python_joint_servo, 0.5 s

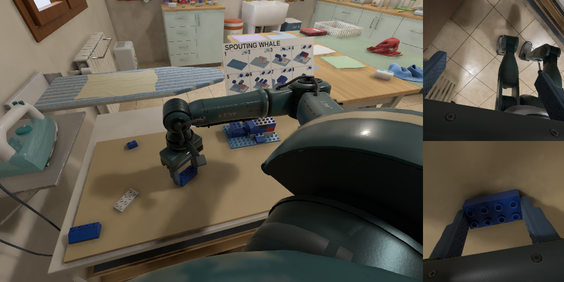R joints 65 61 -77 118 -105 88 52, 390 -253 855, 1 0 -100, -8 100 -1, 62. L joints -6 121 33 125 -50 91 -133, 301 282 1125, 0 0 -100, 0 -100 0, 110. Torso joints 374. Base. Head -45 43. Camera 88 -59 1308, 52 -52 -68, -71 -71 0
right.servo_j([1.135, 1.058, -1.347, 2.055, -1.838, 1.529, 0.899])
right.gripper.move(0.062)
left.servo_j([-0.100, 2.111, 0.580, 2.189, -0.876, 1.587, -2.328])
left.gripper.move(0.110)
torso.move(0.374)
base.move(0.000, 0.000, 0.000)
head.move(-0.787, 0.743)

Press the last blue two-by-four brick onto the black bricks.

right.servo_j([1.241, 1.202, -1.245, 2.088, -1.665, 1.638, 0.600])
right.gripper.move(0.051)
left.servo_j([-0.100, 2.112, 0.581, 2.189, -0.876, 1.587, -2.327])
